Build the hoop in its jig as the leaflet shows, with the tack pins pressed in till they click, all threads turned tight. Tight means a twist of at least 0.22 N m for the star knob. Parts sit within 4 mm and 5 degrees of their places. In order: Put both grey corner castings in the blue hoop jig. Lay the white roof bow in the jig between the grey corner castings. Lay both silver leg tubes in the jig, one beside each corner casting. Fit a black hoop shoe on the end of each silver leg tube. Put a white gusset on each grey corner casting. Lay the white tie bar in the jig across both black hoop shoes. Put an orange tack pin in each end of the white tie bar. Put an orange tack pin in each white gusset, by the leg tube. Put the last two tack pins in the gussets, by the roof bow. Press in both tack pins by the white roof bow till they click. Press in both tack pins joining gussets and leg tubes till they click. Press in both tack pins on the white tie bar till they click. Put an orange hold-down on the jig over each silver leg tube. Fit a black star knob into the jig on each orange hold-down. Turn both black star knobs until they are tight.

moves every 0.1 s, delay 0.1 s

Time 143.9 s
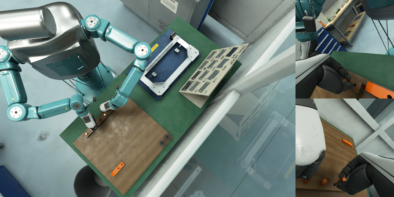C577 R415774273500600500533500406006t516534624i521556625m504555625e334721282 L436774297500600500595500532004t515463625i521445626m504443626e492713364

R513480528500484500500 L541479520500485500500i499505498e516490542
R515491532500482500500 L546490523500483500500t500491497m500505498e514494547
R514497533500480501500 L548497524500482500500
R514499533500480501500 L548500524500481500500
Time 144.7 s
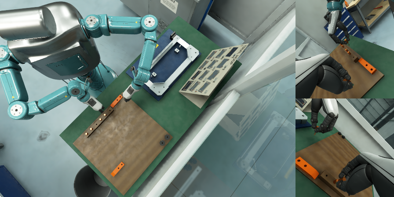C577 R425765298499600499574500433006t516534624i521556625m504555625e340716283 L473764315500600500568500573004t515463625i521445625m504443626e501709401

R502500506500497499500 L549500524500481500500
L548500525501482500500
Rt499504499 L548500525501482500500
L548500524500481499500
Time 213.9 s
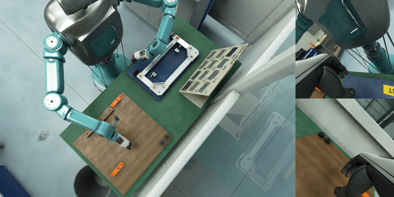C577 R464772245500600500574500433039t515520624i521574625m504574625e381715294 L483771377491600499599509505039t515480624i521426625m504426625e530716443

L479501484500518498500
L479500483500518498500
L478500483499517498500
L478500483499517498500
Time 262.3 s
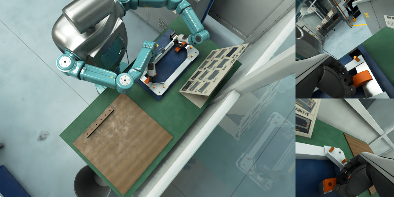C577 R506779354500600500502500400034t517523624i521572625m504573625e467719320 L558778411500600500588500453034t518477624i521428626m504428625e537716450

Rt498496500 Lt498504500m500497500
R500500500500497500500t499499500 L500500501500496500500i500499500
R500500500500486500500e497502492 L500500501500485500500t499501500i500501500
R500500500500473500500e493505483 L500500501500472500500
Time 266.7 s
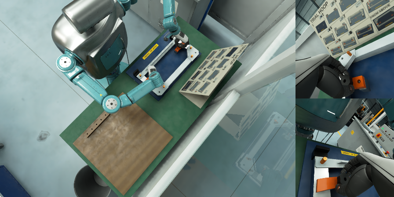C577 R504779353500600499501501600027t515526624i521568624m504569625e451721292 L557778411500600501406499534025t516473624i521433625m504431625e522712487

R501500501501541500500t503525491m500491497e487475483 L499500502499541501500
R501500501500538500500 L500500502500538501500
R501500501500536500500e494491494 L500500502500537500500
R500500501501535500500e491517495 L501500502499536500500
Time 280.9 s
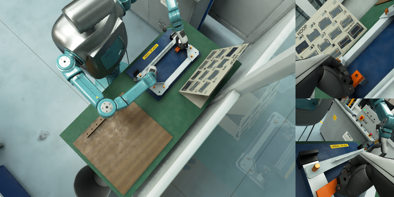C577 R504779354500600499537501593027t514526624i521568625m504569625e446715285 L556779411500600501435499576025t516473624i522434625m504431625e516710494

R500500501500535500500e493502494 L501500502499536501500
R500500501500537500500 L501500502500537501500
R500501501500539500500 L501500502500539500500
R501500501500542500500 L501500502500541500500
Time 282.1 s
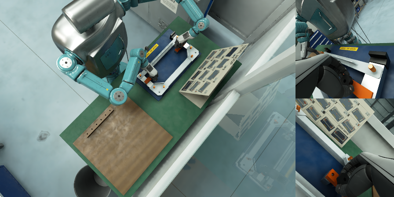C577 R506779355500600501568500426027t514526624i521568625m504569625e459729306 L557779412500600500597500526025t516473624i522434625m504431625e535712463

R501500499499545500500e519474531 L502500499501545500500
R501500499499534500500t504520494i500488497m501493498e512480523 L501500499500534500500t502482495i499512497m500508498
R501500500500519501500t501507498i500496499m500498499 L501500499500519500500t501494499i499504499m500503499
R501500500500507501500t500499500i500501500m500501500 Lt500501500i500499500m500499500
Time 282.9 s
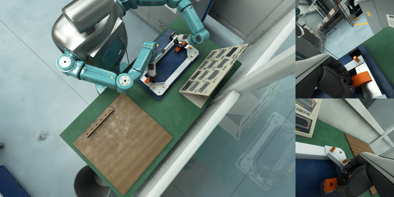C577 R506779354500600500502500400032t513523624i521570625m504571625e467720320 L558779412500600500590500456030t516475624i522431626m504429625e538711450

Rt502493500 Lt499508500i500493500m500495500
Rt502495500i500503500m500503500 Lt500505500i499495500m500497500
Rt501499500
R499500500500495500500 L500500500500494500500
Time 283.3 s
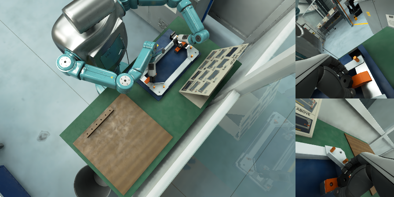C577 R506779354500600500502500400043t515517624i521575625m504576625e467720320 L558779412501600500590499456042t515482624i521424626m504424625e538711450

R499500501500483500500e497500490 L500500500500483500500
R499500501500469500500e493504481 L499500501500469500500
R499500501500456500500e487509471 L499500501500456500500
R499500501500449500500e482508463 L499500501500448500500
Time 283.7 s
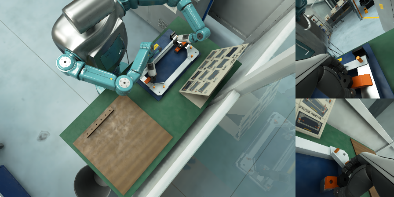C577 R506779354500600500526500404043t515518624i521575625m504576625e466721316 L558779412501600500598499479042t515482624i521424626m504424625e537712453

R499500501500446500500e479502459 L498500500499446500500
R498500501500445500500 L498500500499445500500
R498500500500445500500 L498500500499445500500
R498500500500445500500e472481461 L498499499499445500500e477494545
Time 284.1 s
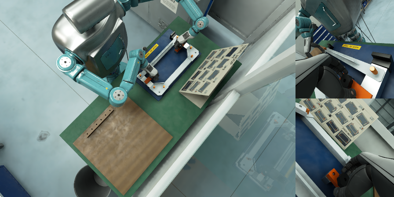C577 R506779355500600499587500450042t515518624i521575625m504576625e458721300 L557779412501600501584499554042t515482624i521424626m504424625e532712470

R498500499501445501500 L498500499499445500500
R498500499501448501500e478478475 L499500499499448500500
R499500498501455500500 L499500499499454500500
R500500498501459500500 L499499499499459500500
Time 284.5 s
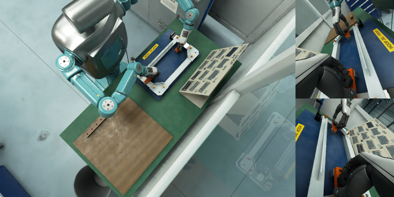C577 R504780355500600499596501528042t515518624i521575625m504576625e447713286 L557779412500600502520498598042t515482624i521424626m504424625e522710487

R500499499501464501500m501500500 L499500499499463500500
R500499500501468501500 L499500499499468500500
R499499502501470500500m502499500 L499499499499471500500
R498500504501470500500e502520501 L499499500500471500500
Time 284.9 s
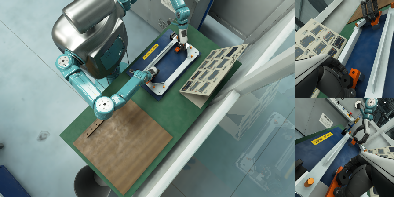C577 R505780353500600499568501573043t515518624i521576625m502576625e446704284 L557779411500600501466499594042t515482624i521424626m504424625e516710494

R496500506501467501500e501540502 L499500500500468500500
R497499503500464501500e504545508 L500500499500464500500
R500500498500461501500 L501500498500461499500
R501501497500455501500 L502500498500455499500
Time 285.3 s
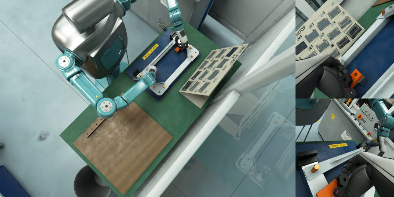C577 R504779354501600500527500596042t515518624i521575625m504575625e447716286 L556779411499600501427499569042t515482624i521424626m504424625e516710494

R501500499500449500500 L502499498499449499500e525501469
R501500500500446500500 L503499499500446500500
R501500499500445500500 L503499499500445500500
R501501499499445500500 L501501500501444500500
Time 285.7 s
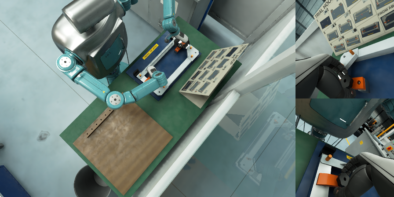C577 R505779353500600501458499591042t515518624i521575625m504575625e457722299 L557779411500600499400500504042t515482624i521424626m504424625e526711483

R502500499499446499500t500502500i500499500m500498500e525491551 L501501500501445500500t500497500i500503500m500502500
R502500499498454499500t500507500i500493500m500492500 L501500500501454500500t500491500i500508500m500508500
R502499499498464500500t500511500i500489500m500488500 L500500500501465501500t500488500i500512500m500512500e509504472
R501500500498480500500t500511500i500489500m500490500 L500500500501480501500t500495500i500506500m500505500
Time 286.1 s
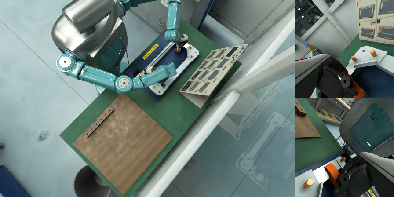C577 R505779353500600502407499537038t515520624i521573625m504573625e467720319 L558779411501600499425500434036t515479624i521427626m504427625e534715465

Rt500502500i500496500m500500499 Lt501494499i500503499m500500499
R501500499499499499500t500507498i500496499m500496498 Lt502484495i500508496m500503497
Rt501517495i499490497m500492497 Lt503477493i499513496m501506497
Rt502527491i499484494m500489496 Lt503483495i499510497m500505498
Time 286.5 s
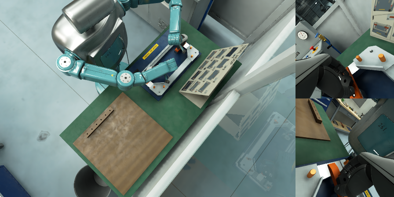C577 R505779353500600501402500519029t516524625i521568626m504568626e469719324 L558779411500600500438500422029t515475624i521431625m504430625e535715461

Rt501525491 Lt503481495i499513497m500507499
R500500500500501500500t501526492i499483495m501487496 L500500500500501500500t503482495
R500500500500503500500 L500500500500502500500i500512497
R500500500500512500500 L500500500500512500500m501506498
R500500500500523500500t502526491 L500500500500524500500
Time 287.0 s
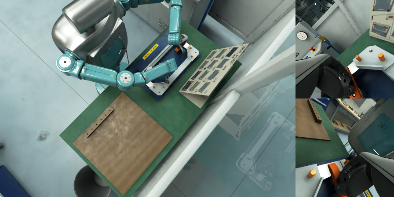C577 R505779353500600500402500521025t516526624i521566625m504567626e468719323 L558779411500600500436500423028t515474624i521432625m503431625e535715461

R500500500500536500500e489503469 L500500500500538500500
R499501501500547500500 L499500500499549500500t502480494i499513496
R499501501500553500500e475505450 L499500500499555500500t502477493i499514496m500506498
R500500501500554500500 L499500500500556500500t502475492i499516495m500507498
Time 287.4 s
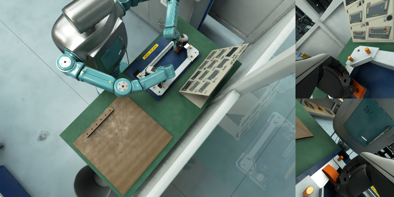C577 R505779353500600500424500565025t515527624i521566625m504568626e464721311 L557779411500600500407500464028t516474624i522432625m504431625e531713473

R500501501500554500500 L499500500500556500500t502474491i499517495m500508497
R500501501501553499500e468497458 L498500501499555500500m501508497
R500500500501547499500 L498500501499549501500
R500500500501541500500 L499501501499542501500
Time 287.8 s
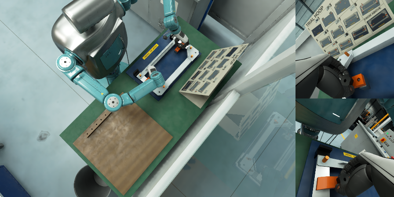C577 R504779354500600499491501600025t516526624i521566625m504567626e451721292 L557779411500600501410499544027t516473624i521432625m503431625e520711491

R501501500501537500500 L499501501499538501500
R501501500500535500500 L500500501500536500500
R500501500500534500500 L500500501500535500500
R500501500500534500500e493500494 L500500501500535501500
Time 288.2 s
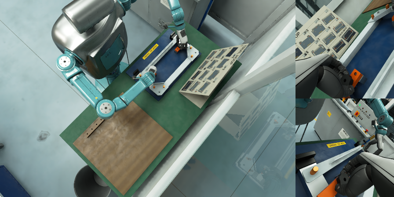C577 R504779354500600499551500586025t516526624i521566625m504567626e444715283 L556779411500600501455499589027t515473624i522432625m504431625e516710495

R500500500500532500500e491520496 L500500501500534500500
R500500500500531500500 L500500501500532500500
R501500500500522499500 L500500500499523500500e510498489
hold
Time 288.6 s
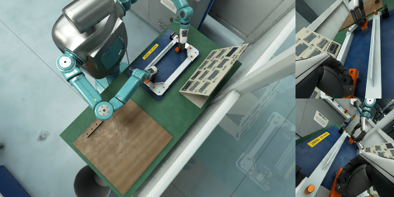C577 R505779355500600500581500558025t515526624i521566625m504568626e442721283 L557779412500600500496500600027t516473624i522431625m504431625e519710491

R500500499500502500500
hold
L499499500501501500500
R500500499500507500500 L499500500501509500500
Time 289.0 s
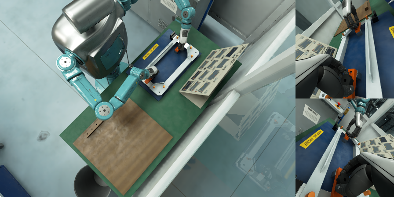C577 R505779355500600500586500551025t515526624i521566625m504567626e442722283 L557779412500600499505501600027t516473624i522432625m504431625e520710490

R500500500500518500500 L500500501500520500500
R501501500500530500500 L500500501500534500500
R501501500500539500500 L501500501501546500500
R501500500500544500500e519516524 L501500501501551500500e524503459
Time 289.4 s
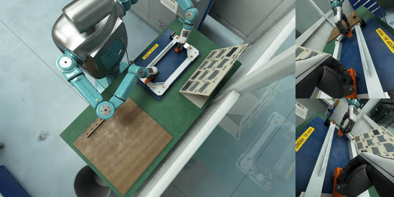C577 R505779355500600500596500529025t515526624i521566625m504567626e443726285 L557779412500600500533500595027t515473624i522431625m504431625e524710485

R501501500500546500500 L501500501500553500500
R501501500500546500500 L502500501500553500500
R501500499499546501500e523514537 L502500501501553500500e516501455
R500500499499541501500e521504533 L501500501501546499500t499476492i499519494
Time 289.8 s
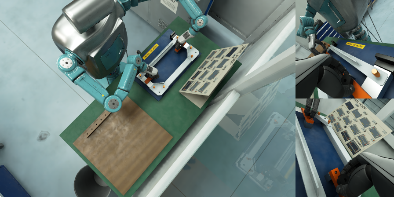C577 R506779355501600501594500465025t511526624i521565625m505568626e451733297 L557779412500600499589500546027t518473624i521431626m504431625e533712467

R499500499499532501500e518494524 L501500502501537499500
R499500499499520500500t511526492i499487495m499486495e512492513 L501500503501523500500
Rt513526491 L501500503501510500500t494477492i500521494
R498500498500503501500t515526491m499485494
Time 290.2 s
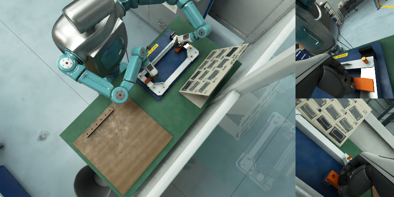C577 R506780355501600500567499426024t507527623i522563625m505569626e459732307 L558779412499600500600501493025t521471624i521431625m503431625e537712455

Lt494478492i500518494m501509497
Rt516527491
R498500499500509501500e504497506 L501499500500508499500
R498500499500519501500e508495514 L501499500500518499500
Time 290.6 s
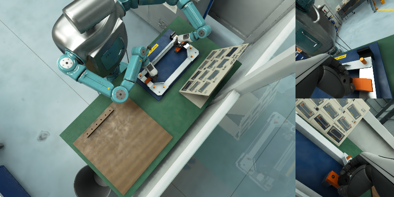C577 R506780355501600500567499426025t508526623i522563625m504569626e459733307 L558779412499600500600501492024t519471624i522433625m503431625e537712455

R498500499500518501500t516527491 L501499499500517499500t493478492i498515495
R498500499500510501500e504497506 L500499499500509499500
L500499499
Rt517527491
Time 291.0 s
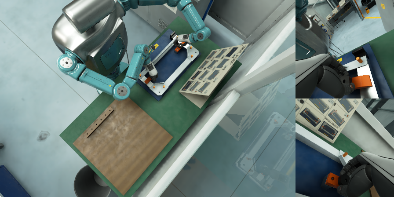C577 R507780355501600500551499414025t509526624i522563625m504569626e461731311 L558779413500600501596501473023t520470623i520434625m503431625e537712452

Lt491479492i500516495m502510496
L500499498499508499500
L501499498499519499500t490479492m502510497
Rt517527490 L501499498500518499500
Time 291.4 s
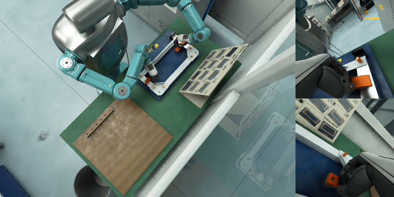C577 R507780355501600500551499414025t511526624i522563625m504569626e461731312 L558779413500600500595501469023t520470623i520434625m504431625e538712452

L500499499500509499500t488480492
hold
hold
Rt511524492i498489496m500487495 Lt492482494i500514496m501509497
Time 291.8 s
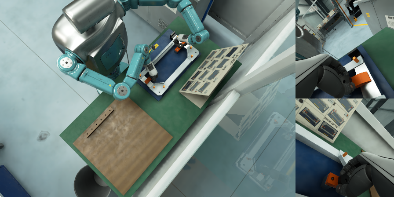C577 R507780355501600500551499414025t513526624i522563625m504569626e461731312 L558779413500600500589500455022t521470623i520434625m504431625e538712450

Rt507511497i499495498m500493498 Lt495492498i500506499m501504499
Rt500499500i500501500m500500501 Lt500501500i500499500m500499500
Rm500501500
Rt500499500i500501500m500501500 Lt499502500i500499500m500498500
Rt500498500i500502500m500502499 Lt498502500i500499500m500498500
Rt500497500i500504500m500503499 Lt499504500i500497500m500497500
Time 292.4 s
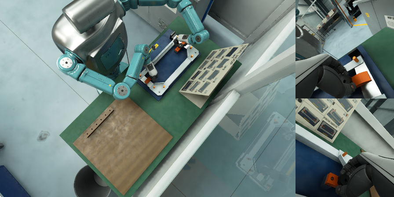C577 R506779355501600500550499414029t513524624i523565625m505571627e461731312 L558779412500600500589500454027t522472624i520431625m503429625e538711450

Rt501492500i499509500m500507499 Lt496510501i500493500m500494500
Rt502494500i499510500m500504499 Lt495508501i500493500
Rt502497500i498508500 Li501497500m501498500
Ri499502500m500499500 Lt497502500
